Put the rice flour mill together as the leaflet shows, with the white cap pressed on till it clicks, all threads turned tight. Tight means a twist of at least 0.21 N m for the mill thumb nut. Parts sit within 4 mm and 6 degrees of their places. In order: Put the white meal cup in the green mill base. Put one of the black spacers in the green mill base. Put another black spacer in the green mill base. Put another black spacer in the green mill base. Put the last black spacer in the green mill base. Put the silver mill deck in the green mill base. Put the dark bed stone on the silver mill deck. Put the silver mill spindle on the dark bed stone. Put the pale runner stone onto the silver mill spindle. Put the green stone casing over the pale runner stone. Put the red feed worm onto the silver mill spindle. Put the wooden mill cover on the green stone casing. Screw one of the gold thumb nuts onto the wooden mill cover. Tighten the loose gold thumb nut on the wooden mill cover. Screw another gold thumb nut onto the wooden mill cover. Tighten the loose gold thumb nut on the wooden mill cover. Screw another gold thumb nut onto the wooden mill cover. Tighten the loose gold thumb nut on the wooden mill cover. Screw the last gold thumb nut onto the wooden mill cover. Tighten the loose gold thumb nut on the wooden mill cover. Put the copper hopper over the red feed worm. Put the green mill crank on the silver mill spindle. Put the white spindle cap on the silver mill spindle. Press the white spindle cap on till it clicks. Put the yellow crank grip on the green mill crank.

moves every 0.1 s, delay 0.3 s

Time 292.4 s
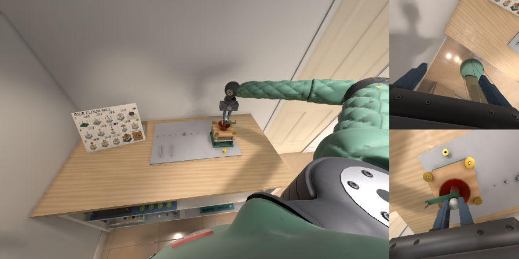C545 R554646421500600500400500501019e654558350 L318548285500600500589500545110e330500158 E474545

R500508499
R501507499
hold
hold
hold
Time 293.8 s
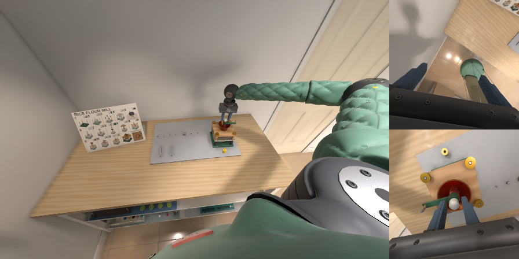C545 R554649422500600500400500500032e653559351 L318548285500600500589500545110e330500158 E474545

hold
R500499500500500500468
hold
R501499499
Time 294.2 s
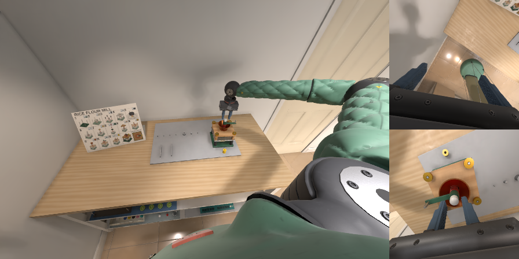C545 R554645422500600500400500501032e654558350 L318548285500600500589500545110e330500158 E474545

hold
R501499498
R500502498
R500506499
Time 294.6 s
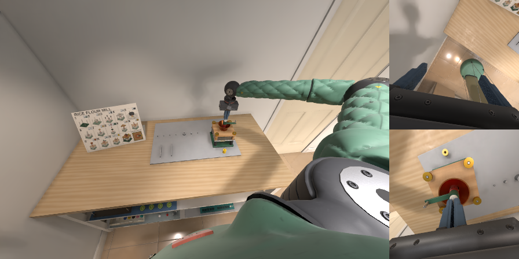C545 R554645422500600500400500501000e654558350 L318549285500600500589500545110e330500158 E474545

R500508500
R501509499
R501512499
R502515499
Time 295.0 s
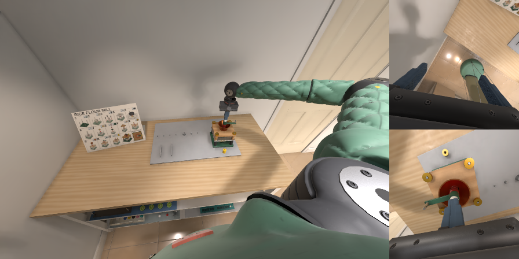C545 R554647422500600500400500501000e654559351 L318548285500600500589500545110e330500159 E474545

R502516499
hold
hold
hold
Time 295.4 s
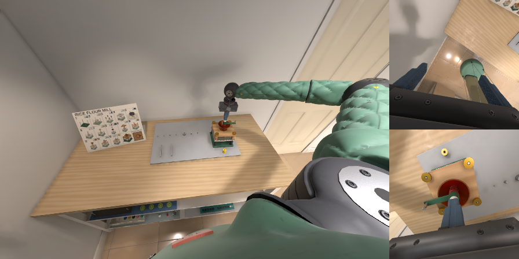C545 R553647423500600501400500501000e653559353 L318549286500600500589500545110e330500161 E474545

hold
R503497498500500500500
R503481497
R501475493502500501500
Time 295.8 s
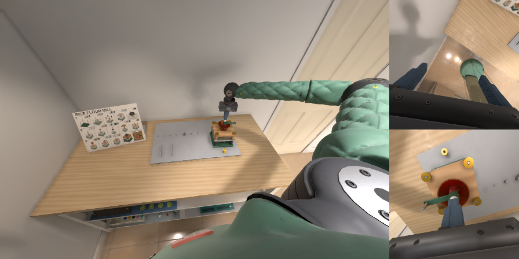C545 R553647423500600500400500501000e653559353 L318549286500600500589500545110e330499161 E474545

R501483483504500501540
R503506472506500500500
R502525466508500500500
R502537466508500500500
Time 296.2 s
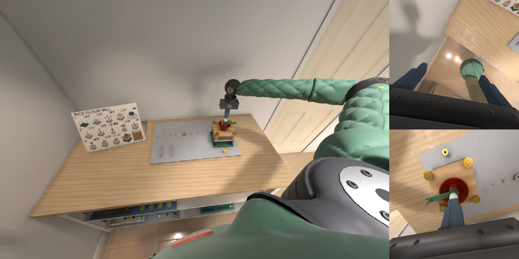C545 R553641419500600502400500500000e657558346 L318549285500600499589500545110e330500157 E474545

R501540470507500500500e502504498
R501543471507500500500
R501541474507500500500
R502543474506500500500
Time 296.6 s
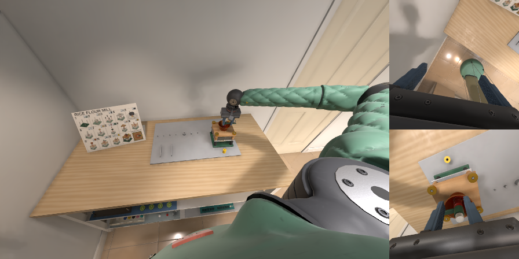C545 R554653407500599513400500500040e661560343 L318548285500600500589500545110e330500159 E474545

R502543475505500500500
R501537481504500500500
R501531487
R500517495501500500500
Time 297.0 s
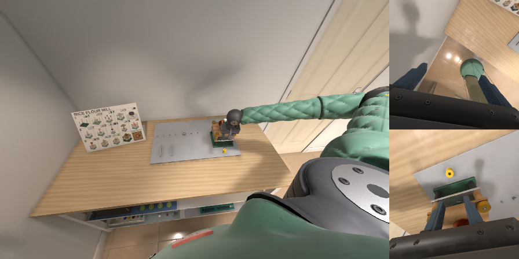C545 R555671395500597523400500500040e661563342 L318548285500600500589500545110e330500159 E474545

R500504499
hold
hold
hold
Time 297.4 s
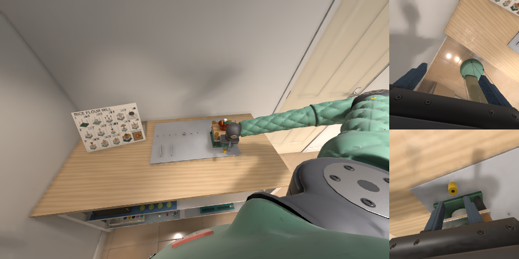C545 R555682391500597526400500500040e659566344 L318548285500600500589500545110e330500159 E474545

hold
hold
R501499500
hold
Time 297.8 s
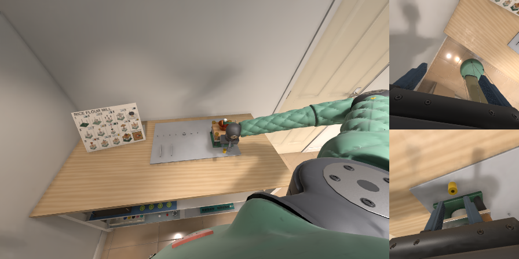C545 R555682391500597526400500500040e659566344 L318548285500600500589500545110e330500159 E474545

hold
hold
R501513499
R501527499e487507515
R500531499
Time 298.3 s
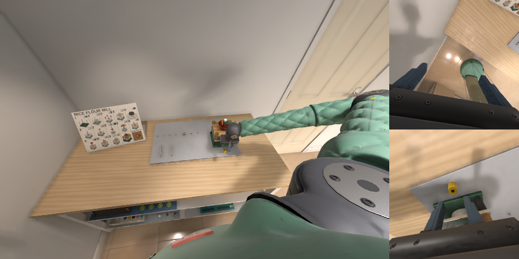C545 R555682391500597526400500500040e659566344 L318548285500600500589500545110e330500159 E474545

R499525500
R501518499
R501508499
R501503498
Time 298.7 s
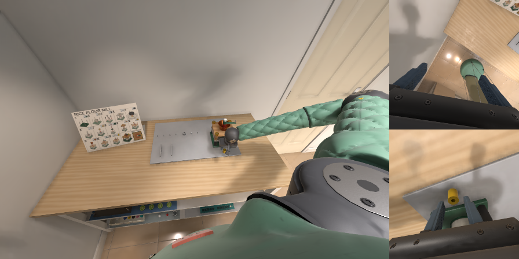C545 R555695391500597525400500501040e655569348 L318548285500600500589500545110e330500159 E474545

hold
hold
R501499500500500500460
hold
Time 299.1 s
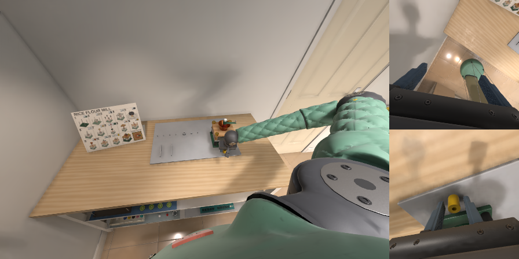C545 R555697391500597526400500500040e654571349 L318548285500600500589500545110e330500159 E474545

hold
hold
hold
hold
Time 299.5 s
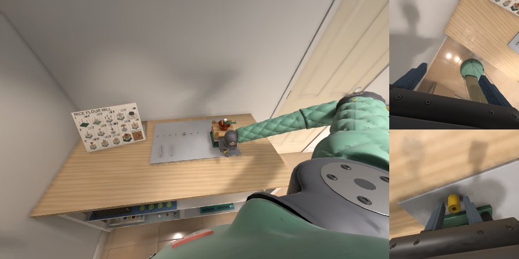C545 R555697392500597526400500500022e654571349 L318548285500600500589500545110e330500159 E474545

R500497499
R500490499
R501482499
R501473500
R501465501
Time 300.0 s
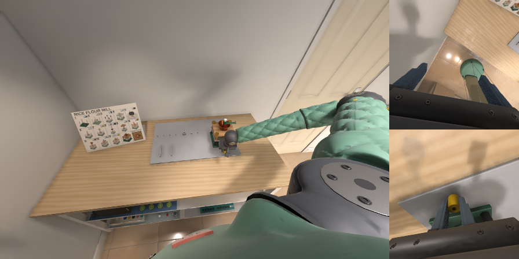C545 R555696391500597526400500500022e655570348 L318548285500600500589500545110e330500159 E474545

R504455503
R506449507
R510449512
R513451516
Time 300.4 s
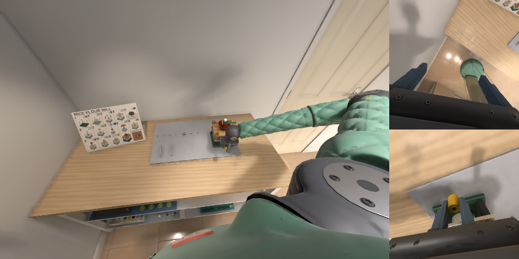C545 R556681392500597526400500500022e660565343 L318548285500600500589500545110e330500159 E474545

R516453521
R519457525
R523460530
R523464531
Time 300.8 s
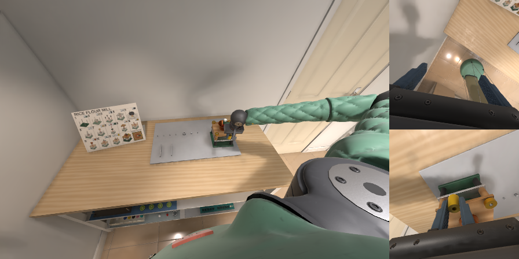C545 R561659400500597526400500500022e667560335 L318548285500600500589500545110e330500159 E474545

R521472528
R517480522
R510489512
R504496504501500500500
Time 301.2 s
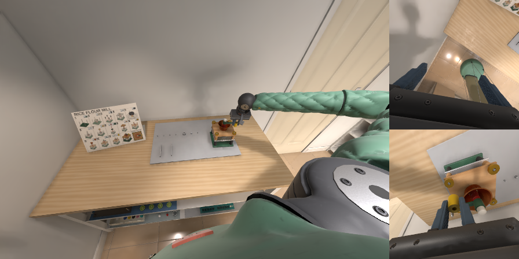C545 R570644413500597525400500500022e670557329 L318548285500600500589500545110e330500159 E474545

hold
R500499498
hold
hold
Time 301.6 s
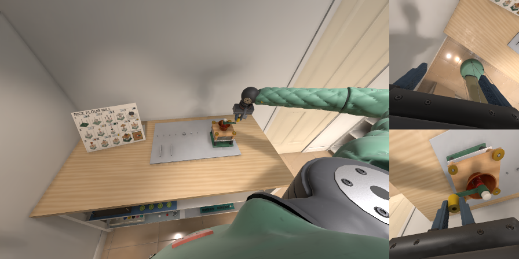C545 R573642416500597526400500500022e670556328 L318548285500600500589500545110e330500159 E474545

hold
R499499499
hold
hold
hold
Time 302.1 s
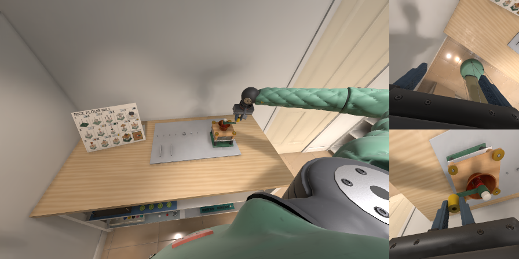C545 R572642416500597526400500500022e670556328 L318548285500600500589500545110e330500159 E474545

R501500502
R501502506
R500502508
R500502508
R501502509
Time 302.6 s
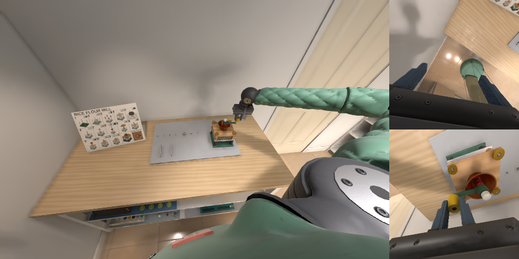C545 R573643418500597526400500500022e670557329 L318548285500600500589500545110e330500159 E474545

R500502508
R500502506
R500503505
R501504502
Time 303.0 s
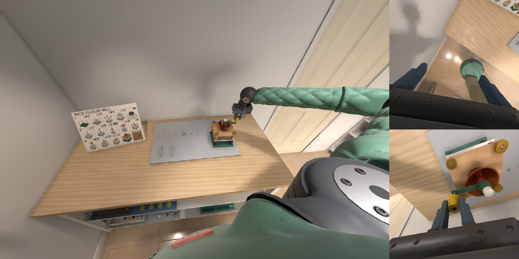C545 R572645422500597526400500500022e668557332 L318548285500600500589500545110e330500159 E474545

R501505500
R500503499
hold
R500499498
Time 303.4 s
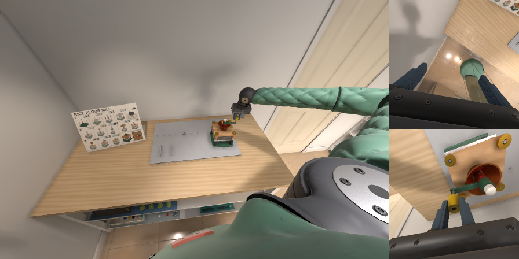C545 R573647424500597526400500500022e667558333 L318548285500600500589500545110e330500159 E474545

hold
hold
R500506500
R500512500e494500511
R500511500
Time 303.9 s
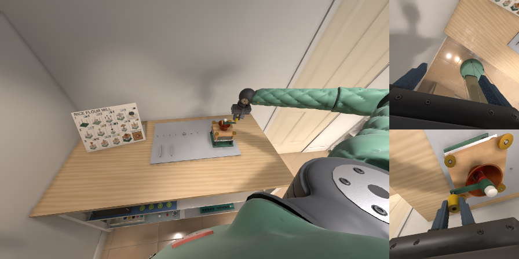C545 R572647423500597526400500500022e667558333 L318548285500600500589500545110e330500159 E474545

R500506500500500500514
hold
hold
hold
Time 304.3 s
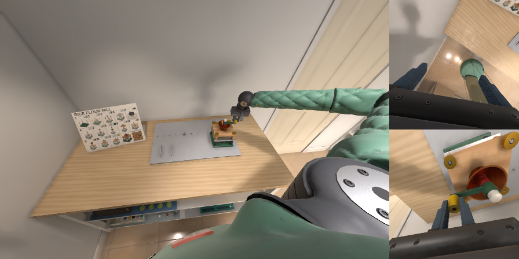C545 R572653424500597526400500500022e666558335 L318548285500600500589500545110e330500159 E474545

R500496499
R500487499
R500475499
R500465498
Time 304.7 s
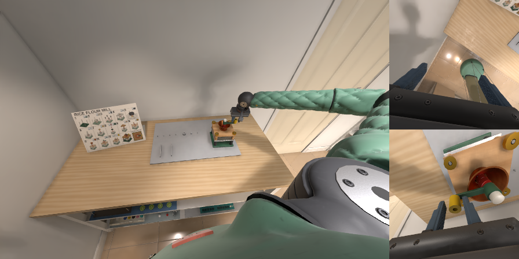C545 R572653424500597526400500500036e666558335 L318548285500600500589500545110e330500159 E474545

R498458498500500500524
R495455496
R492453495
R489460494
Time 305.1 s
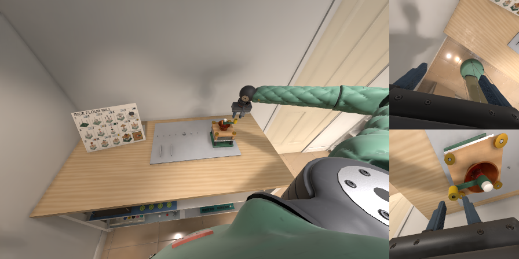C545 R572639424500597526400500500036e668556332 L318548285500600500589500545110e330500159 E474545

R488468494
R493482497
R498494498
hold
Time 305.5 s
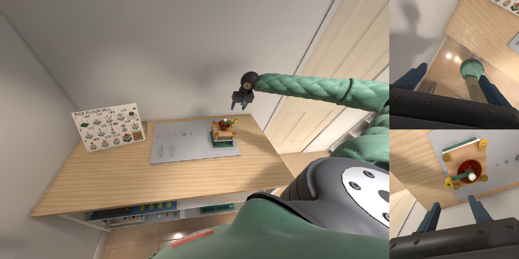C545 R568622422500597526400500500060e668555332 L318548285500600500589500545110e330500159 E474545

hold
hold
hold
hold
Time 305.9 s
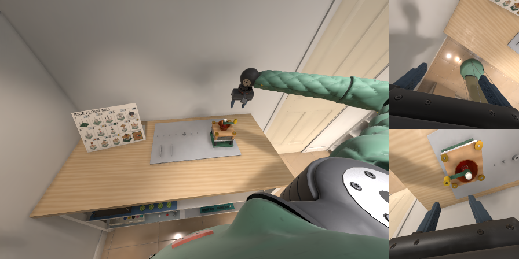C545 R567621421500597526400500500060e668555332 L318548285500600500589500545110e330500159 E474545

hold
hold
hold
hold
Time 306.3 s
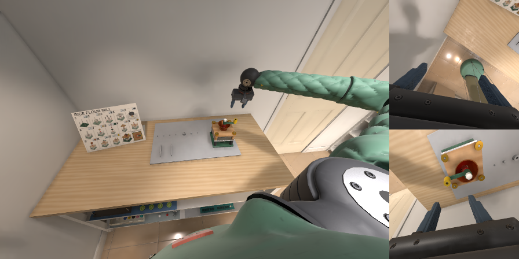C545 R567621421500597526400500500060e668555332 L318548285500600500589500545110e330500159 E474545

hold
hold
hold
hold
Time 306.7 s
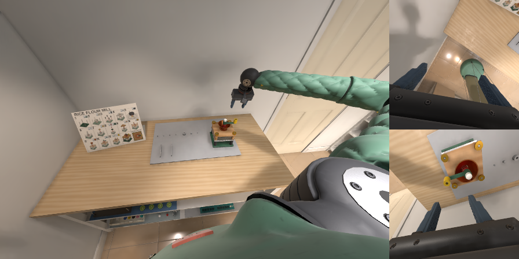C545 R567621421500597526400500500060e668555332 L318548285500600500589500545110e330500159 E474545

done
